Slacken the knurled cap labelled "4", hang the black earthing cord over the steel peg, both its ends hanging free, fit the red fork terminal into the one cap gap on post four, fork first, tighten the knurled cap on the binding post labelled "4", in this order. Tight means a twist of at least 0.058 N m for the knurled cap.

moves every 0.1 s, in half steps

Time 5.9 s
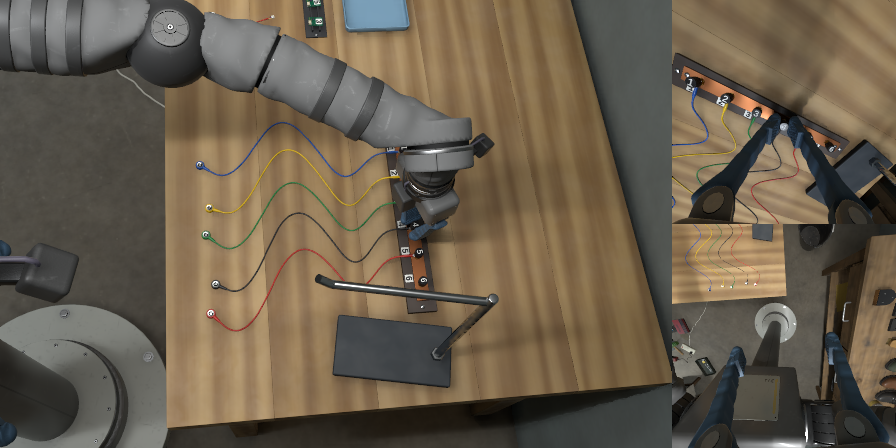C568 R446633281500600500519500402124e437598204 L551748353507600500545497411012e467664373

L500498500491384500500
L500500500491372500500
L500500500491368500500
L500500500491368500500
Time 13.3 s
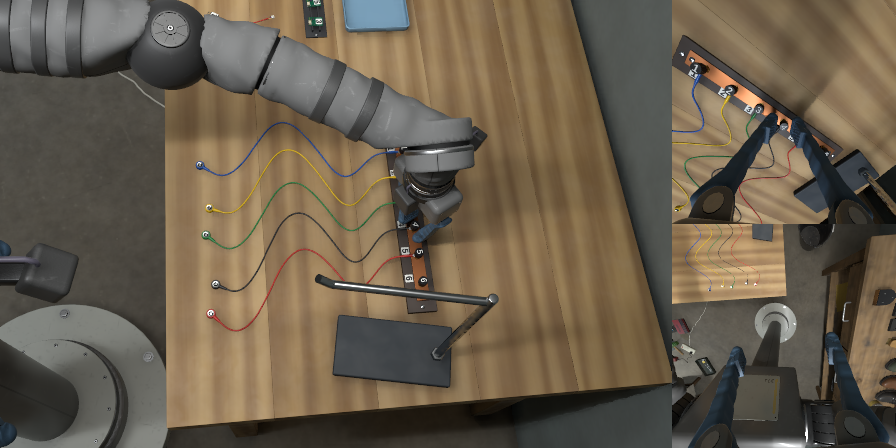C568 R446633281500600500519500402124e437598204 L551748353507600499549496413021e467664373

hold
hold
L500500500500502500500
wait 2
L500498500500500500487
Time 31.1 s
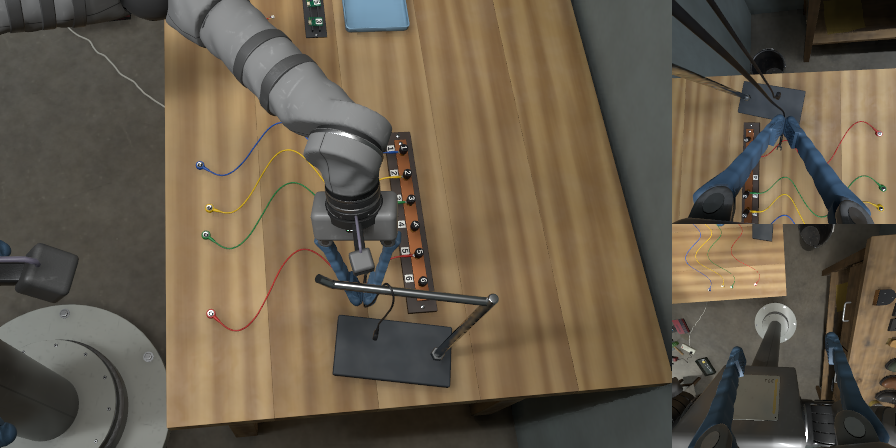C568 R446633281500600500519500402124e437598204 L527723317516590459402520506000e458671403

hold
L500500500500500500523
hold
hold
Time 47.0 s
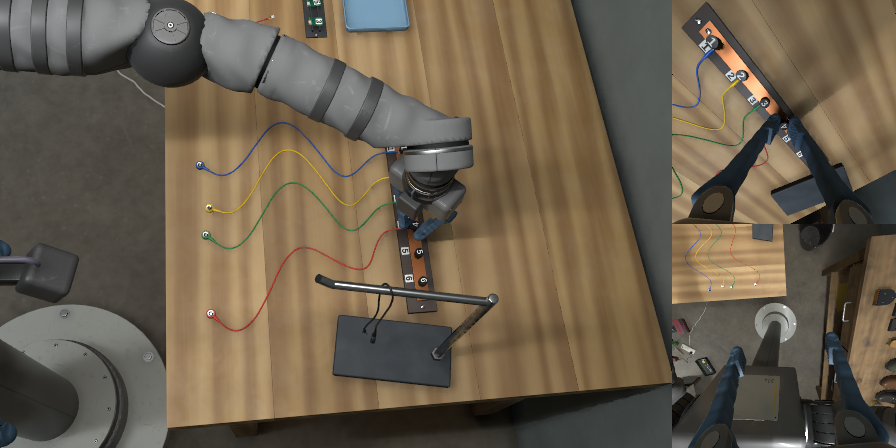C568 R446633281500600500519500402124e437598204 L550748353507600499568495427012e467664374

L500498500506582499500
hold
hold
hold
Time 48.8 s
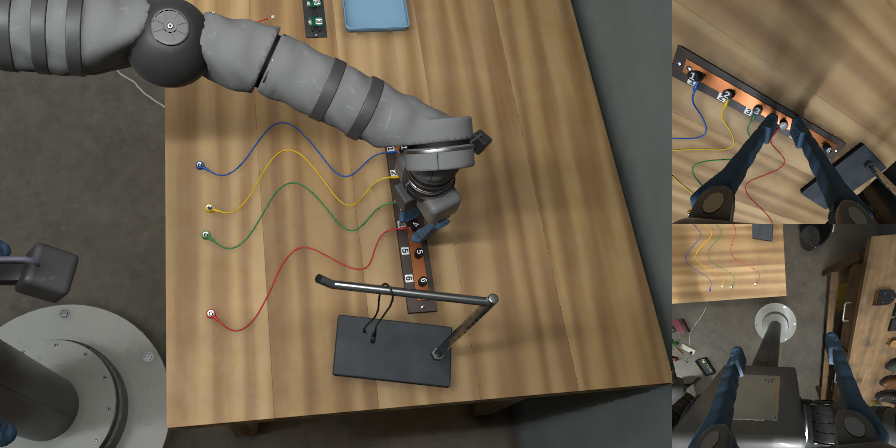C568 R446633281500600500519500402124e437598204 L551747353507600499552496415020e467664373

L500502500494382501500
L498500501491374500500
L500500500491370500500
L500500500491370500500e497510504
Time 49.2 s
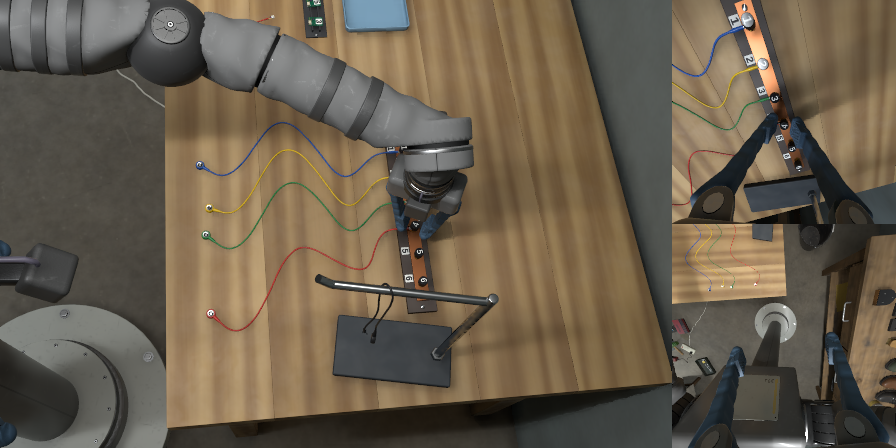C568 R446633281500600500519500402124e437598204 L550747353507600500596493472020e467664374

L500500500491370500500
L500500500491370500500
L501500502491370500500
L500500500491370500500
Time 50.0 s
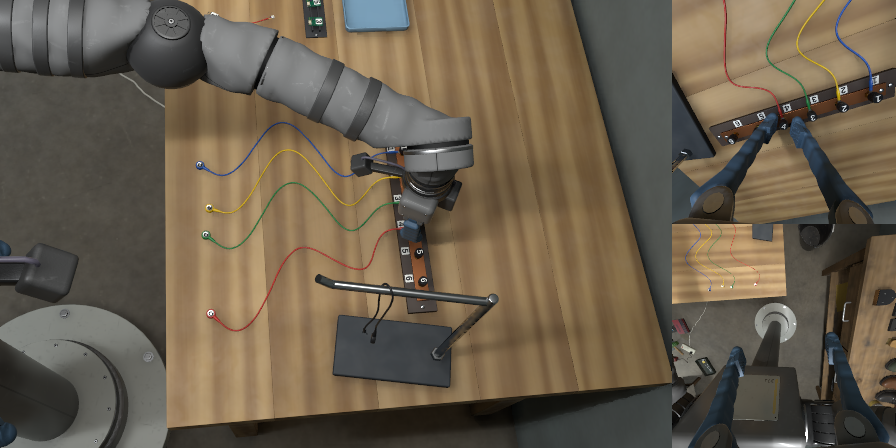C568 R446633281500600500519500402124e437598204 L550747353507600500540497592020e466666374

L500500500491370500500
L500500500491370500500
L500500500489370501500
L500502500489372501500
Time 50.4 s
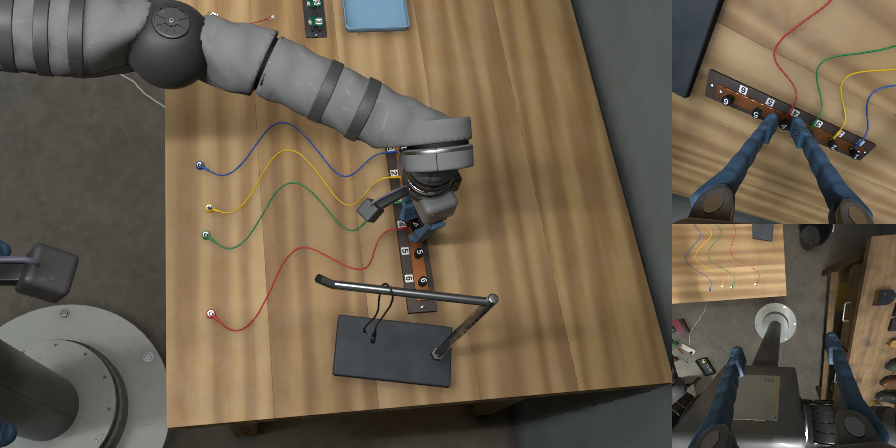C568 R446633281500600500519500402124e437598204 L550747353507600499456504590020e466666375

L500502500492370502500
L500500500492370502500
L499500498492370502500
L500500500491384500500
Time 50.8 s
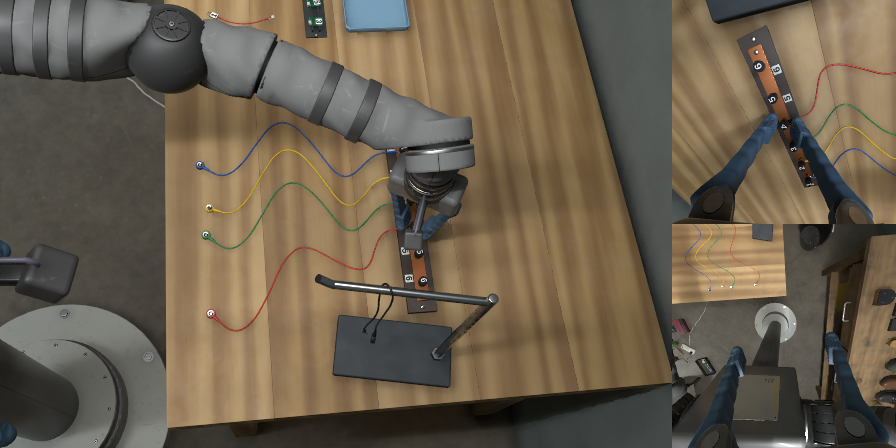C568 R446633281500600500519500402124e437598204 L550747353507600500410506543020e466667374

L500500500496422500500
L500500500497460499500
hold
hold
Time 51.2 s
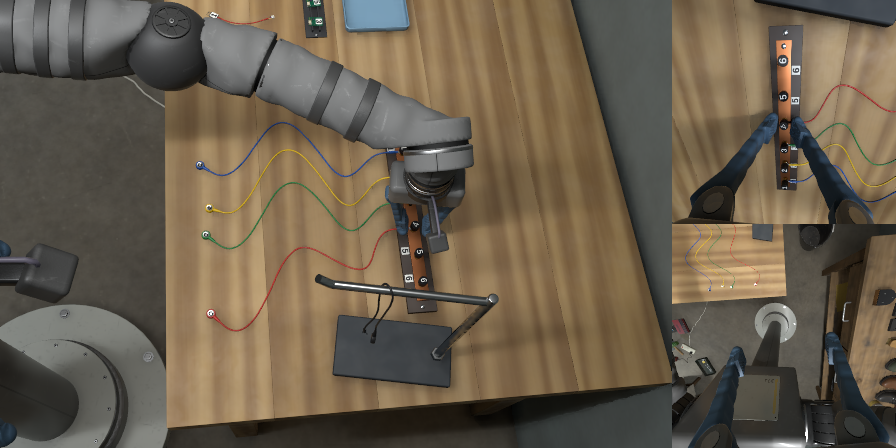C568 R446633281500600500519500402124e437598204 L550748353507600500401507509020e466667375

hold
L500500500500502500487
hold
hold
hold
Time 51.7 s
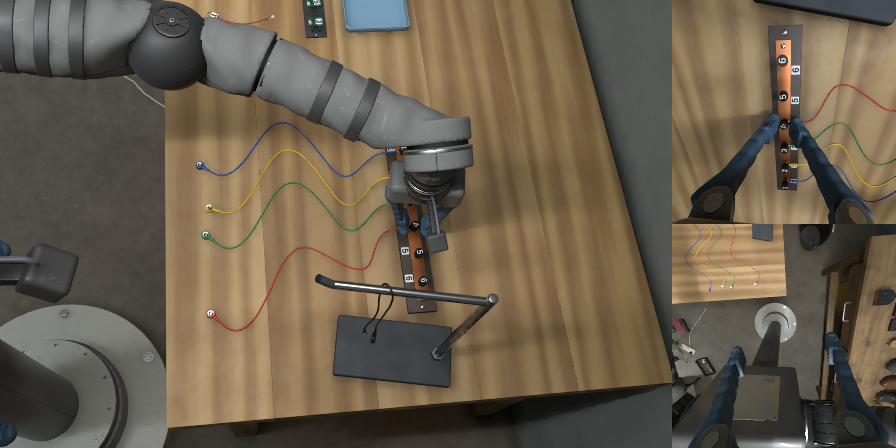C568 R446633281500600500519500402124e437598204 L550748353507600499401507510017e466667375

hold
hold
hold
L500500500503530501500
L500500500504572500504
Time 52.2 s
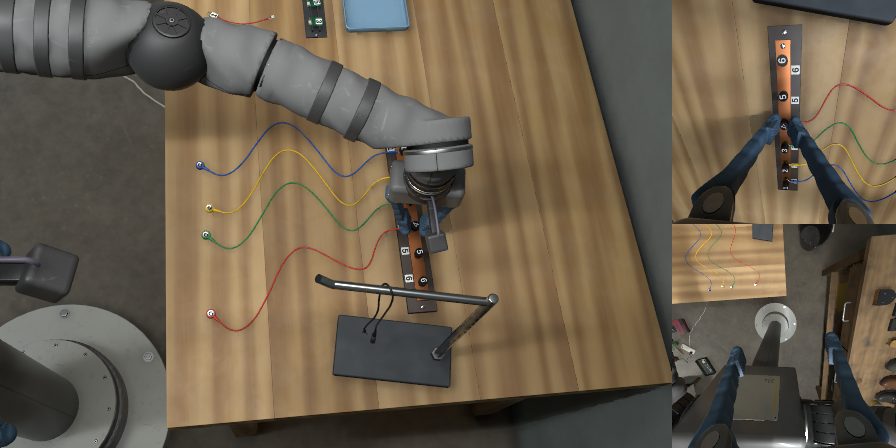C568 R446633281500600500519500402124e437598204 L550748353507600499401507514012e466667375

L500500500507606501500
L500500500509622500500
L500500500511628499500
L500500500511630499500
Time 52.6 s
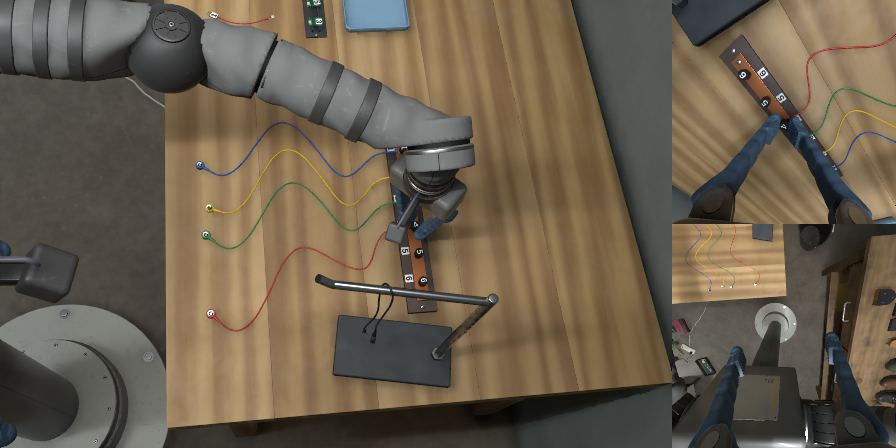C568 R446633281500600500519500402124e437598204 L550748353507600499424506565012e466666373

L500500500509630500500
L500500500509630500500
L500500500509630500500
L500500500508630498500
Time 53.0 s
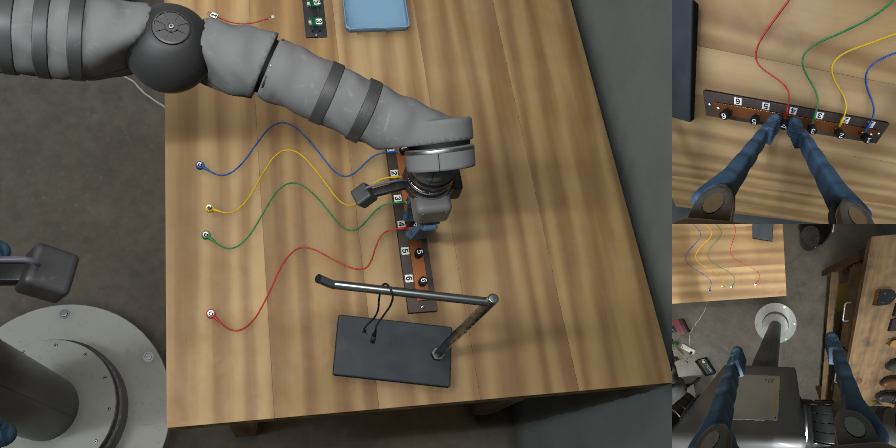C568 R446633281500600500519500402124e437598204 L551748353507600500500500600012e467666373

L500500500508630498500
L500500500509630500500
L500500500511630499500
L500500500511630499500
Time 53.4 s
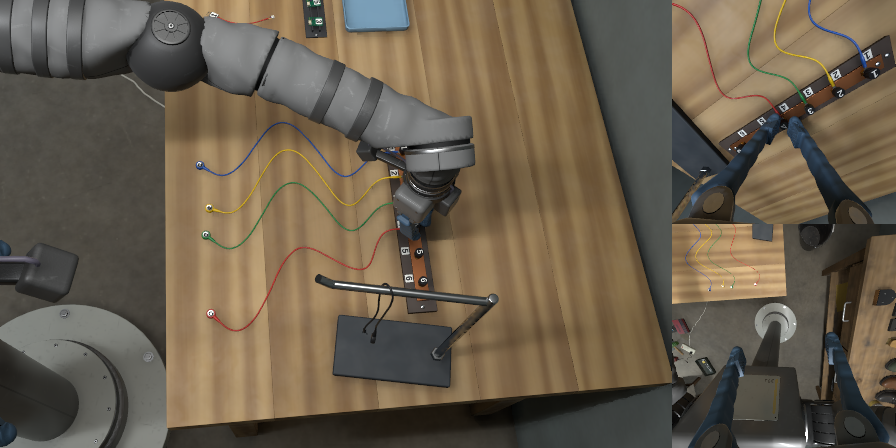C568 R446633281500600500519500402124e437598204 L550748353507600499569496572012e467665373

L500500500508630498500
L500500500509630500500
L500500500509630500500
L500500500511630499500
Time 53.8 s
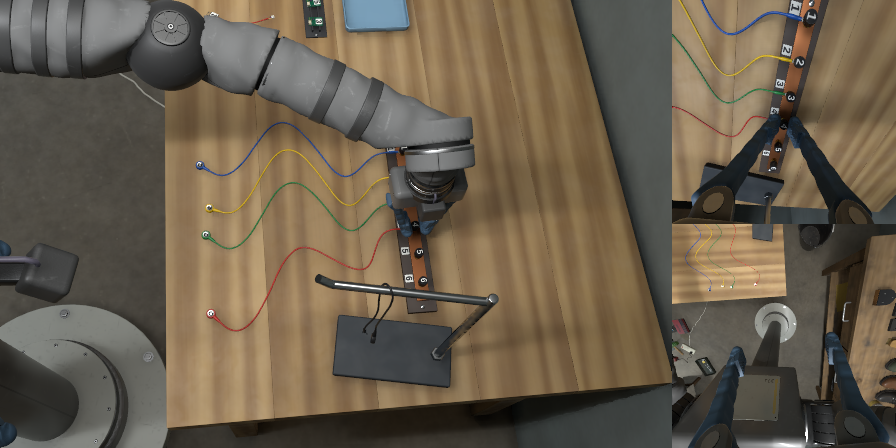C568 R446633281500600500519500402124e437598204 L550747353507600500600493504012e467665373

L500500500508630498500
L500500500508630498500
L500500500509630500500
L500502500509630500500
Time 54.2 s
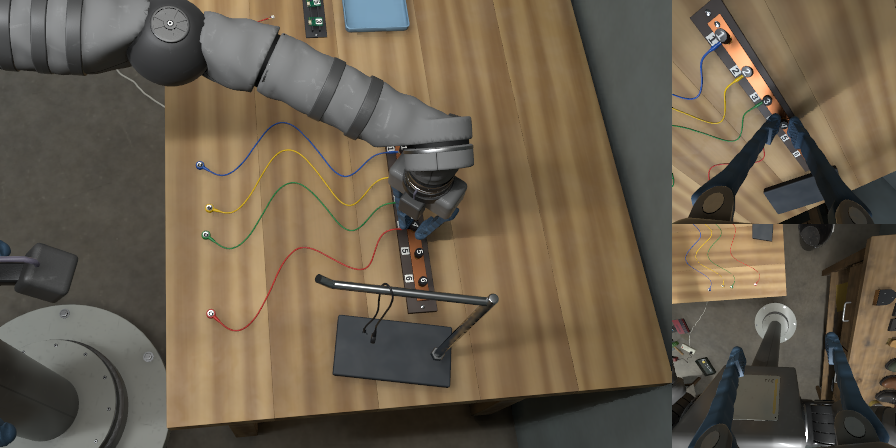C568 R446633281500600500519500402124e437598204 L550747353507600499575494434012e467664374

L500502500507602501500
L501502502504560500500
L500504500
hold
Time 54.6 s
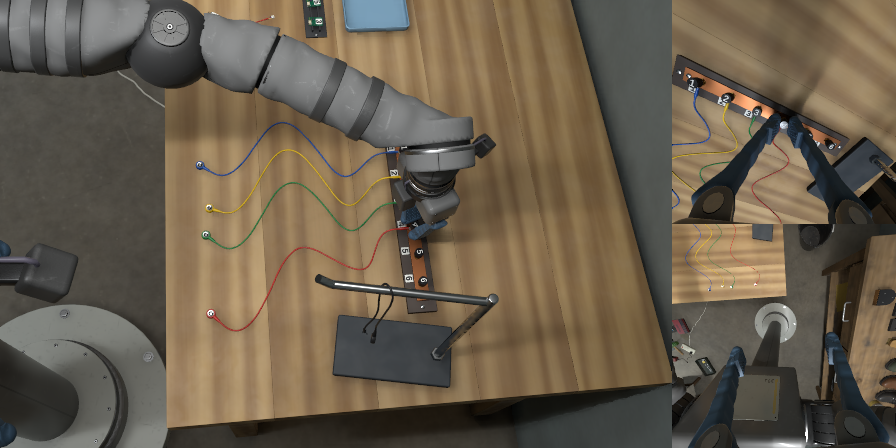C568 R446633281500600500519500402124e437598204 L550747353507600500539497408012e467664373

hold
L500500500
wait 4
L500500500500500500520
hold
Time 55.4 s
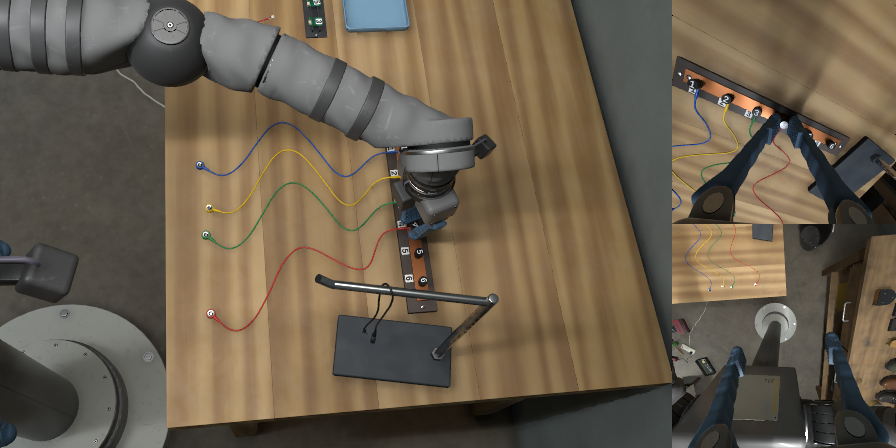C568 R446633281500600500519500402124e437598204 L550747353507600500538498407012e467663373

hold
hold
hold
hold
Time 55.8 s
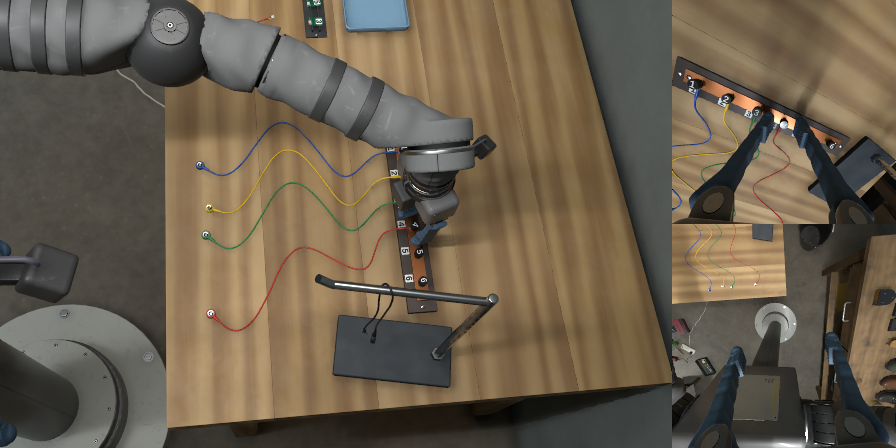C568 R446633281500600500519500402124e437598204 L550747353507600500538498407032e467663373

L500494500
L500484500
L500462500
L496440500
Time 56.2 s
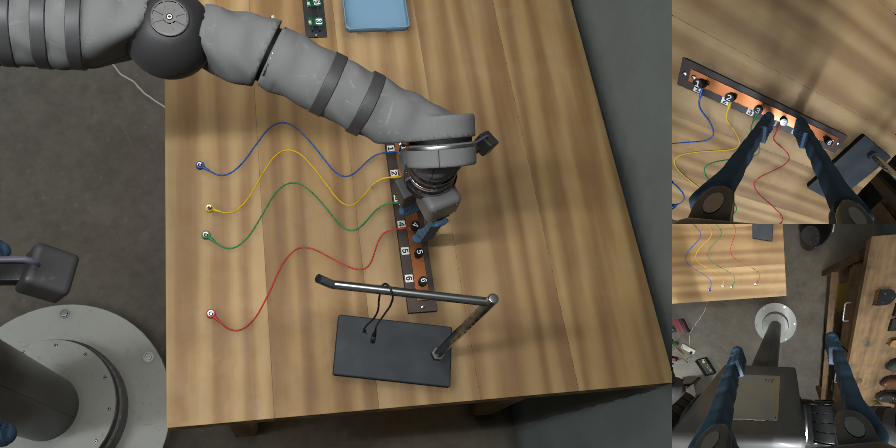C568 R446633281500600500519500402124e437598204 L550743353507600500538498408032e467662375

L486420499
L465408499
L445406496498500501500
L433408494
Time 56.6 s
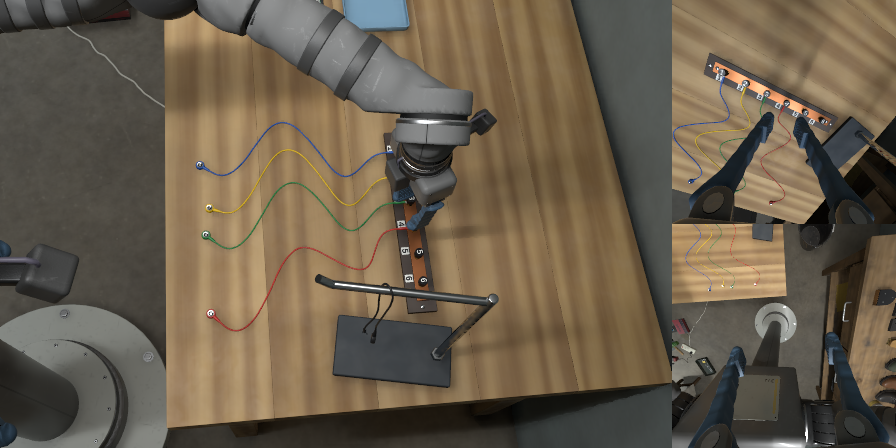C568 R446633281500600500519500402124e437598204 L544728353508600500538497407032e466651387

L434422493
L447442495
L467464498
L484482500
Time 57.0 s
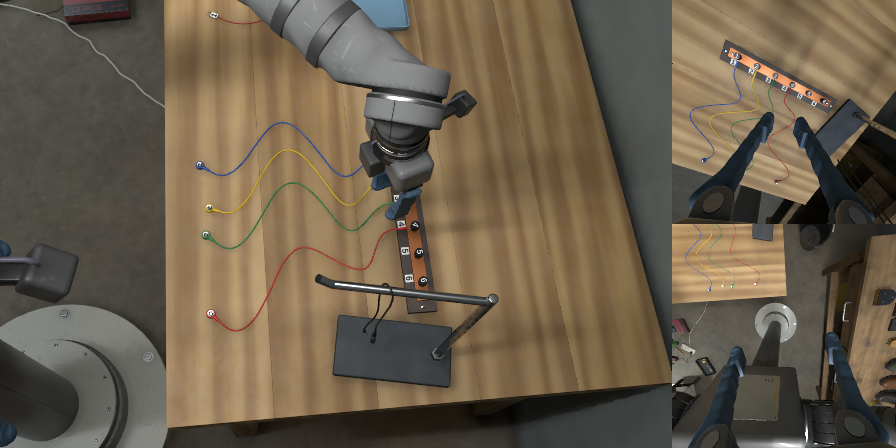C568 R446633281500600500519500402124e437598204 L536719352508600500538497408032e462642398

hold
hold
hold
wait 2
L500502500
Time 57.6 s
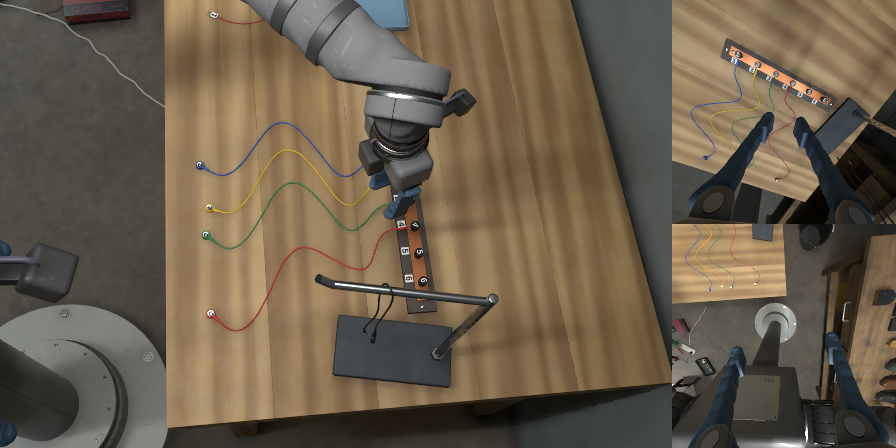C568 R446633281500600500519500402124e437598204 L536718352507600499538497408032e462642398

hold
hold
hold
hold
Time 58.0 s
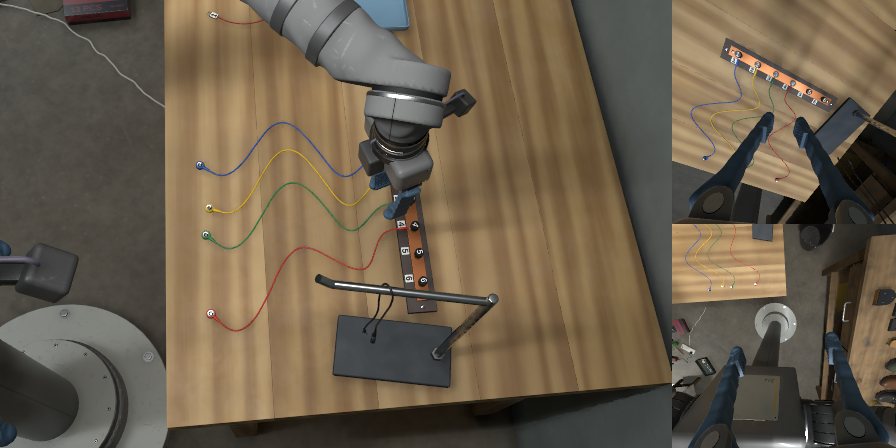C568 R446633281500600500519500402124e437598204 L536718352507600499538497408032e462642398

hold
hold
hold
hold
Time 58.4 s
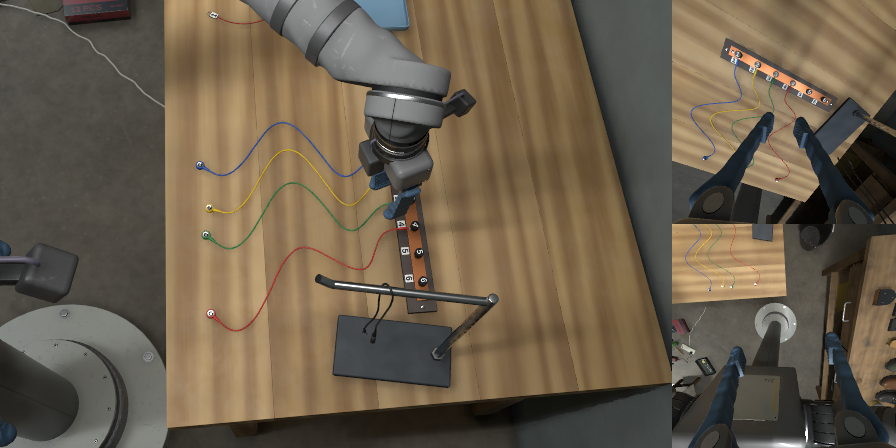C568 R446633281500600500519500402124e437598204 L536718352507600499538497408032e462642398

done
